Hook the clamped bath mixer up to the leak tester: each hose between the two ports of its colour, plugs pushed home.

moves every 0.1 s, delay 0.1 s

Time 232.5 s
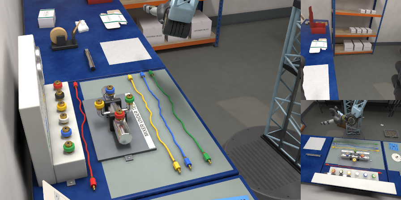C535 R519626595496514599600496505152t500408676i530590678m500590678r470590678e554510495

hold
B505500500
B518500500
B534500500
B546500500
B552500500
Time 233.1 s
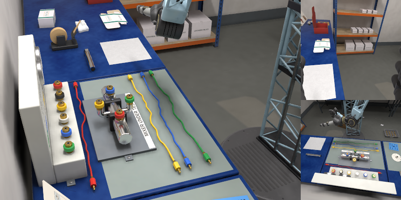C535 R511626591495514599600496505152t500408676i530590678m500590678r470590678e547510492

B550500500
B542500500
B527500500
hold
hold
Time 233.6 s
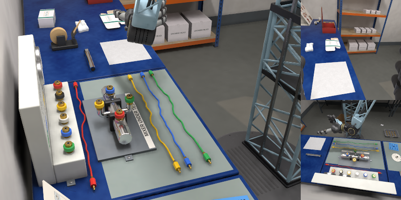C535 R491626583496514599600495505152t500408676i530590678m500590678r470590678e526510483

hold
hold
hold
hold
hold
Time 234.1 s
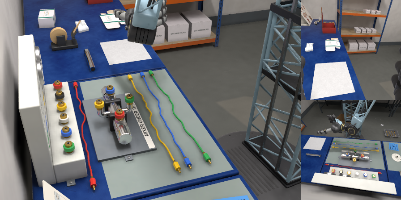C535 R492626583496514599600496505152t500408676i530590678m500590678r470590678e526510483

Ri500504499r500504499
Ri500514494r500514494
Ri500524486r500524486
Ri500521487r500521487
Ri500516489r500516489
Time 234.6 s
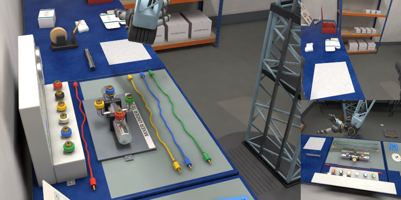C535 R492626583496514599600496505152t500407676i530608669m500590678r470608669e526510483

Ri500513490r500513490
hold
hold
R503505487495500500500t500501500
R506510474491499499500t500504500m500496500
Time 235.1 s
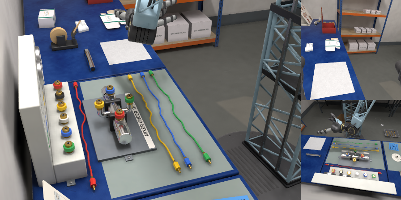C535 R492626583496514599600496505152t500407676i530624658m500590678r470624658e526510483

R508511468489499499500t500507500m500493500
R508511468488499499500t500509500m500490500
R507511468488499499500t500510500m500490500
R507510467488499499500t500509499m500490499
R508509467488500499500t500508499m500490499
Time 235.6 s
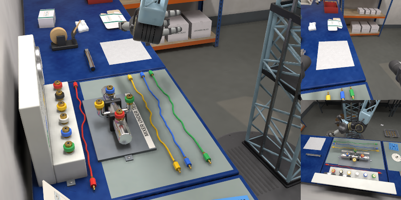C535 R496633566494534594600495508134t500419677i530624657m500577679r470624657e529500482

R508509467487500498500t500506500m500490500
R507509468488499498500t500506500m500490500
R508509468488499499500t500507500m500489500
R508509467488499499500t500508500m500489500
R507508468487499498500t500508499m500489500
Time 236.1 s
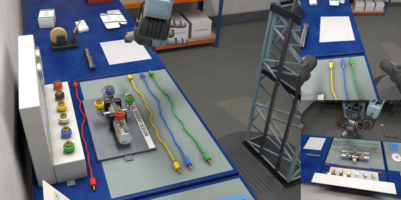C535 R500638548493554584599495511108t500430676i530624657m500561678r470624657e532490484

R507509468487499498500t500509500m500489500
R508508468488500498500t500509500m500489497
R508508467488500498500t500509500m500489492
R508508467488499498500t500509500m500489487
R507508468488499498500t500509500m500490486
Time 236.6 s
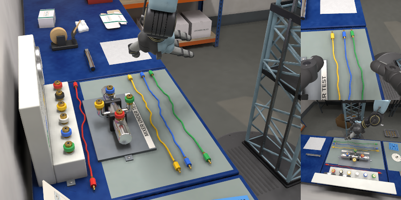C535 R504643530494571570599495513077t500441676i530624657m500542672r470624657e533482487

R508508468487499497500t500509499m500490490
R508508468487499497500t500510494m500490495
R507508469488500498500t500511489m500491498
R507508468488500498500t500511485m500495500
R508508467488499497500t500510487m500497500
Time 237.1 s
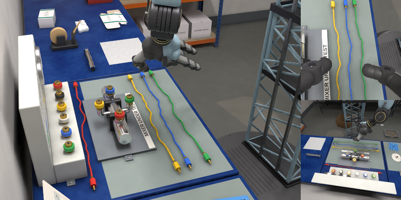C535 R508648512496584553599494516046t500458668i530624657m500527660r470624657e532477491

R508508468488499497500t500509492e497496507
R508508468487499498500t500508497
R507508467487499498500t500506500
R507509468488499497500t500502502
R507509469488500497500t500502499i500497502m500492497r500497502
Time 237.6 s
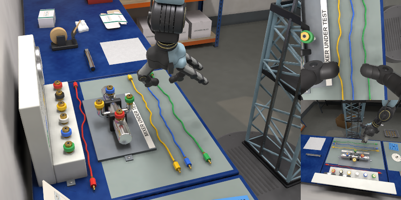C535 R512653494499594534598494519032t500470658i530624657m500525660r470624657e531476494

R507509469487500497500t500501500i500500499m500499500r500500499
R508509468487499497500t500503499i500501499m500497499r500501499
R507510468488499497500t500502500m500504501
R507511468488499497500m500503501
R507512469488499497500
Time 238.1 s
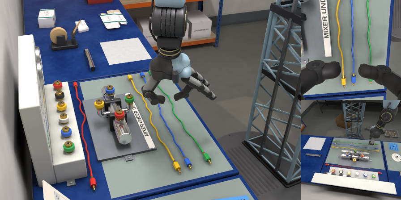C535 R516658476504599513597493522027t500472658i530625657m500523659r470625657e525478499

R508512470488499497500
R507513470488500497500
R506514469488500497500
R507516470488499497500
R507518472489499497500
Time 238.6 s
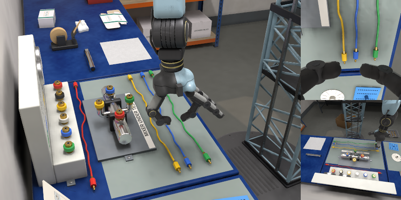C535 R520665459509599493597493524028t500473658i530624657m500524660r470624657e519487503

R507521474489500497500
R505525477490500497500
R504528481492499498500
R503529487495499499500
R502526493497500499500
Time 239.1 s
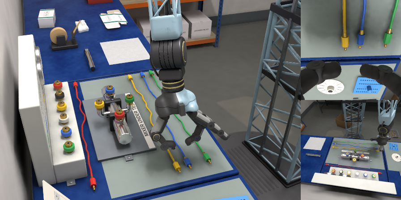C535 R523678446514596478596492527028t500473658i530624657m500524660r470624657e511503507

R501516498
hold
R500500500
hold
hold
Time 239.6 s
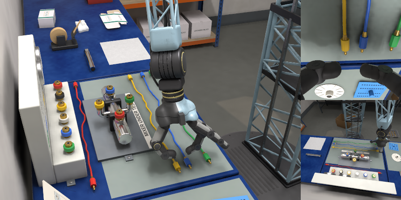C535 R524683445514596476596492527028t500473658i530624657m500524660r470624657e509510507

hold
R499505503
R498511504499501500500
R497516506
R496517507
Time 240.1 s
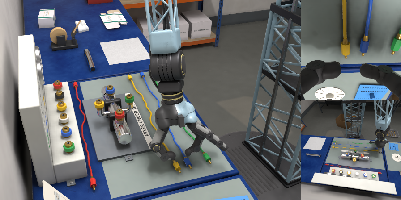C535 R523687446514596475596492526028t500473658i530624657m500524660r470624657e509512507

R497519507
R497520505500501500500
R498517502
R499514501
R500510500
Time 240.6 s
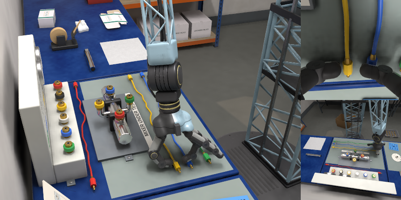C535 R521696448514596475596492525027t500473658i530624657m500523659r470624657e507522509

R501510502
Rm500503504
Rm500504505
Rm500505506
Rm500504505
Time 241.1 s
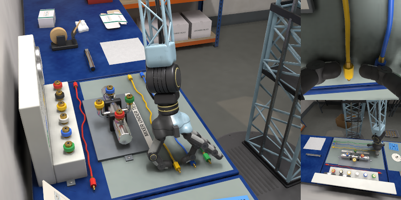C535 R521697449516596475596491525028t500473658i530624657m500524659r470624657e506524511

hold
Rm500503504
hold
R502504500
R502502500t500502500m500499501
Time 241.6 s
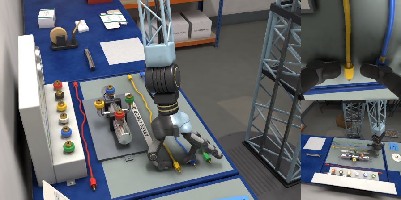C535 R521697449516596475596490525028t500473657i530624657m500525661r470624657e506525512

Rt500505500m500495499
Rm500494499
Rt500504500m500495499
R500503499t500503500m500495500
Rt500503500m500496500
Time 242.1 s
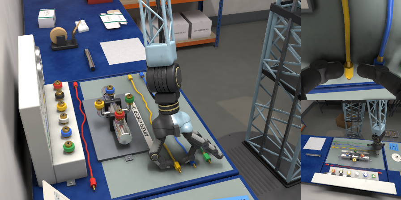C535 R522697449515596475596491525018t500478658i530624657m500519659r470624657e506524511

Rt500503500m500496501
Rt500504500m500497501
Rt500504500m500497501
Rt500503498i500499501m500495498r500499501
Rt500511493i500494505m500482489r500494505
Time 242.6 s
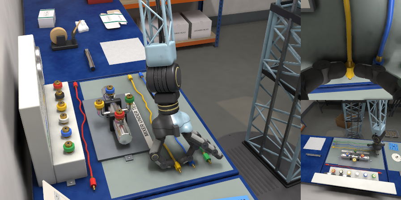C535 R521697449515596475596491525010t500481658i530624657m500514659r470624657e506524510

Rt500518487i500493506m500471478r500493506
R501502500t500521485i500492506m500468475r500492506
R501492502501500502500t500522485i500492506m500466475r500492506
R500480504503499503500t500523485i500492506r500492506
R499466508506498503500i500492505r500492505
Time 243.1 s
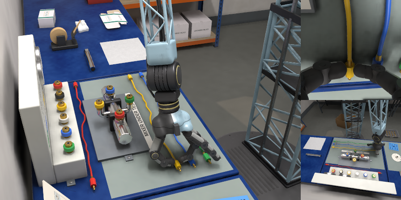C535 R521695449514596476596492525009t500481658i530614665m500514660r470614665e507522509

R497456513509496503500t500521486i500492505m500469477r500492505
R493449519513494505500t500519487i500492505m500471479r500492505e523442482
R491446523516493506500t500522484i500492505m500467474r500492505e530440478
R488445526519491507500t500523484i500492504m500466473r500492504
R483446529521490509500i500494503r500494503
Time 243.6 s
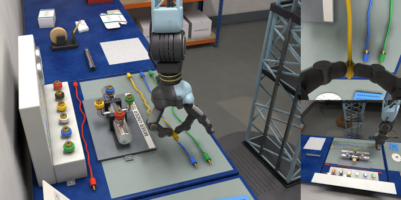C535 R518670459507600497594494533009t500482659i530602673m500514660r470602673e517495501

R476448531522489510500i500495502r500495502
R471451530522489511500
R465455530521490511500
R459459529520490512500
R452466527519490513500
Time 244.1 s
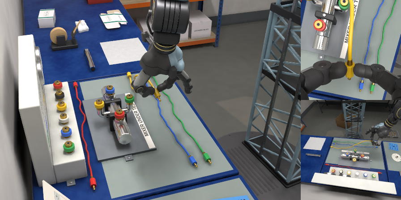C535 R503644475486594532587497549009t500482659i530596676m500514660r470596676e534473492

R447473525519490513500
R443483523519490514500
R440491523518490515500
R438500520517491516500
R438508518516491516500
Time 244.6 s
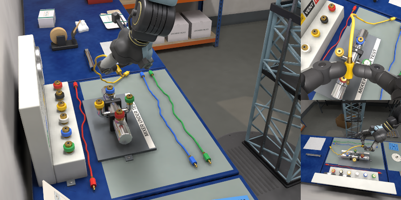C535 R473633488458574553578498563008t500481660i530595676m500512659r470596676e541475482

R440516516515491515500e497556475
R443521514514491515500t500525481i500499501m500469477r500499501e495561479
R449525511512491515500e496565481
R455528509510492514500t500525479m500471479
R460529507509493513500
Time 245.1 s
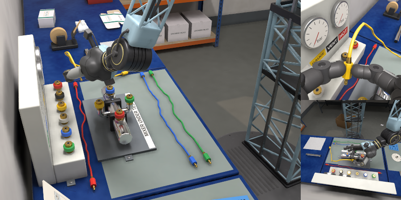C535 R443641495435546560568500573007t500480661i530595677m500510657r470595676e539503471

R464532505508494511500
R472533503506495509500
R482531502504497506500
R490524502502498504500
R496513501m500472481
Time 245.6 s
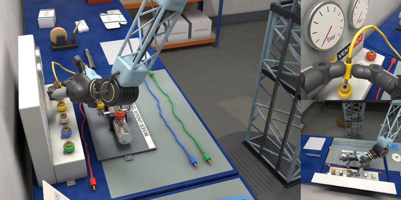C535 R428656497425529560563502578007t500480661i530595677m500511657r470595677e537535470

Rt500523481i500499500m500475484r500499500
R500500500t500520484i500497501m500479489r500497501
R501501500500499500500t500517487i500495502m500484493r500495502
Rt500514488m500488495
R500500500t500514489i500499500r500499500
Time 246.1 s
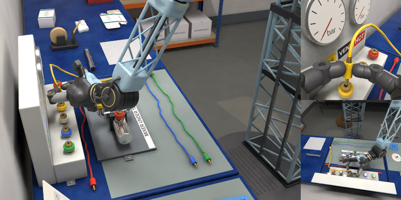C535 R428659497424528559562502579008t500481660i530591678m500512660r470591678e537540470

Rt500513490i500502499m500486492r500502499
Rt500511492i500503498m500483489r500503498
hold
hold
Rt500510494i500502499m500482488r500502499
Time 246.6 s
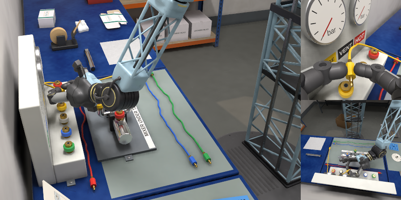C535 R428659497424528559562502579009t500483657i530593677m500514662r470593677e537540470

hold
hold
hold
hold
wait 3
Rt500510495m500481487
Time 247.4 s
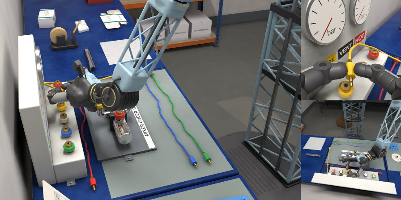C535 R428659497424528559562502579009t500482657i530594676m500514662r470594676e537540470

hold
hold
hold
hold
R503488502
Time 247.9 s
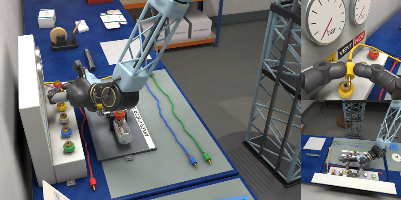C535 R428659497424528559562502579009t500482658i530594676m500514661r470594676e537540470

R507475503499501499500
R513464506498502496500t500512493m500480486
R519460512497503494500t500510494m500482488
R528459520494505490500t500513492m500478484e513433496
R537462528492508486500t500515491i500501500m500475482r500501500e522433494
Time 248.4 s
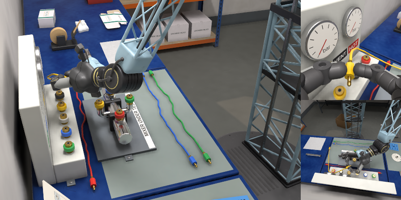C535 R433646500427533559563502578009t500482658i530594676m500514661r470594676e539522468

R546470531492511486500t500517489m500472478e517439501
R552481532493513487500t500519487m500469475
R555494529494513489500t500521486m500467472
R558502524494512490500t500522485m500465470
R561510514493511490500
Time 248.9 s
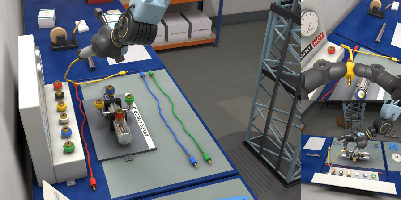C535 R457633515447556564575497566009t500482658i530595676m500514661r470595676e546491470

R561516505492511489500
R557523495490511488500
R553527485488511488500
R548530474486511488500
R542532466484510488500
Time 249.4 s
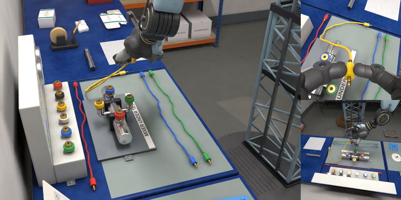C535 R488643516470574560585492552009t500482658i530595676m500514661r470595676e543481477

R533533460483509487500
R527532456482509487500
R521531453480509488500
R516531451480509489500
R512533449480508489500
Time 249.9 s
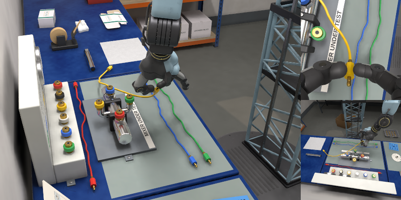C535 R506660494495592538590488541009t500482658i530595676m500514661r470595676e529484490

R509535447480508490500
R505535448481508491500
R503535450483507493500
R500535455486506495500
R499534462490505496500
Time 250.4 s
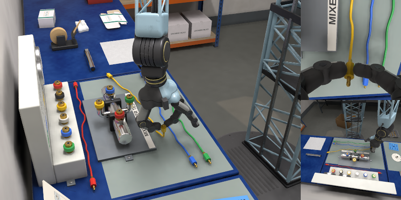C535 R511678467514599508593485533009t500482659i530595676m500513661r470595676e512503505

R499531470493504497500t500520487m500474481e492539504
R499528478495502498500t500520488
R499520486496501499500t500499503i500530481m500502505r500530481
R500510495t500502502
R500502499t500502499i500521485m500498500r500521485
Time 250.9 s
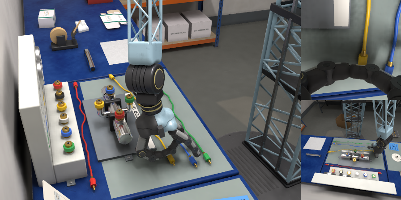C535 R511693452519598496594483529000t500488657i530603673m500505657r470603673e508522507

Rt500513492i500502498m500483489r500502498
R500500500500500500500t500516490i500493506m500479485r500493506
R498490501500500501500t500511492i500494505m500484489r500494505
R496474502499500502500t500499497i500500499m500500496r500499500
R496460504497500505500t500487500i500505496m500516502r500505496e503456505
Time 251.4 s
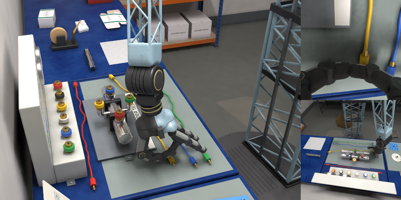C535 R511692452518598495594484529000t500488657i530618663m500505658r470618663e508521507

R499454508495500508500t500483501i500511491m500521503r500511491e506446507
R508472510493500507500t500486502e507460502
R519504511492499503500t500493501i500504496r500505496
R521527509493499500500i500501499m500503500
R514531506495500500500
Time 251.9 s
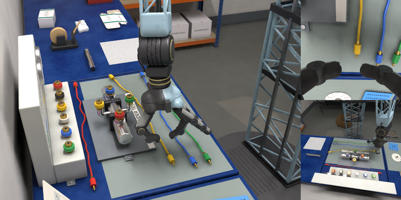C535 R513678456508599485595496530029t500473658i530625657m500525660r470625656e511502508

R507520504m500499500
R503508502t500501500r500502498
R500501500
Rm500499500
hold
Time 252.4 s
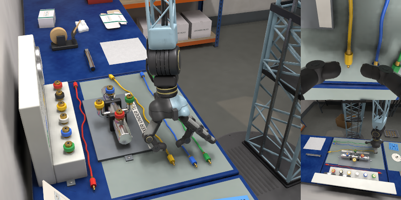C535 R517687458508598481595498531029t500473658i530625657m500525660r470623659e512509504

R500502499
R500506499
R500510498
R500513498
R500515498
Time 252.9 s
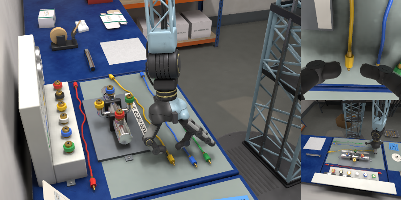C535 R517690457508598481595498531029t500473658i530625657m500525660r470623659e511511503

R499516499
R500515500
R500512500
R500508500
R500506500
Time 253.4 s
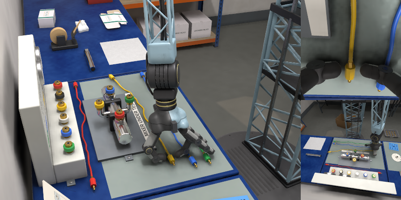C535 R517698456509598481595498531028t500473657i530625657m500525660r470623659e511518502

hold
R500504500
Rt500501500i500498502m500496499r500501499
Rt500505499i500493506m500490497r500497502
Rt500508497m500486494r500493505
